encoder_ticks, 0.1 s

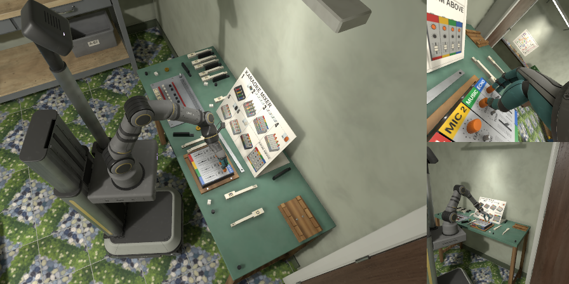R joints -28 24 -5 110 -56 62 126, 479 28 76, 9 -20 -98, 38 -90 22, 23, tips 13 24 103, 20 59 106, 6 60 106. Torso joints 503. Base. Camera 401 -559 1247, 3 51 -86, 100 -5 1
1728,2324,1990,3301,1407,2752,3485,23,13,24,103,20,59,106,6,60,106,503,0,0,2048

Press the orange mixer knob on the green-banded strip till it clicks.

1727,2333,1989,3301,1404,2749,3490,31,12,15,105,20,59,106,6,60,106,502,0,0,2048
